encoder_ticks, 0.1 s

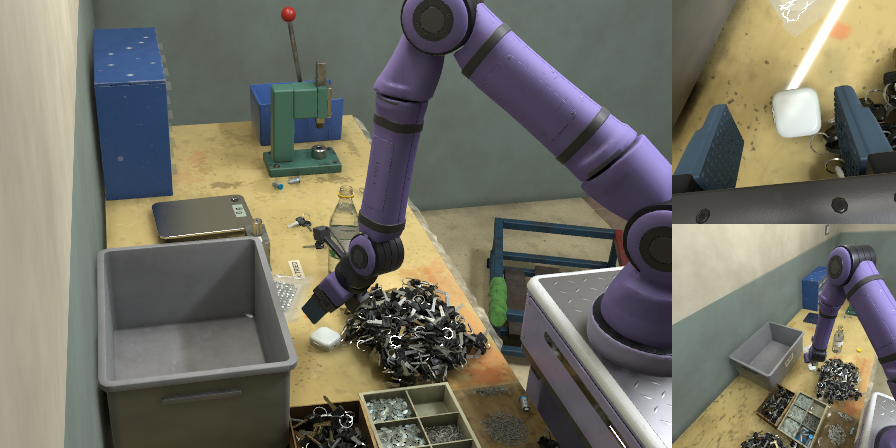R joints 42 51 9 126 -153 35 -14, 676 -410 97, 35 -46 -82, -78 -62 1, 66. Camera 1005 961 1060, -21 -85 -49, -97 23 3
2522,2631,2150,3478,309,2442,1885,66

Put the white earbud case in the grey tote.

2527,2642,2153,3472,305,2447,1882,66
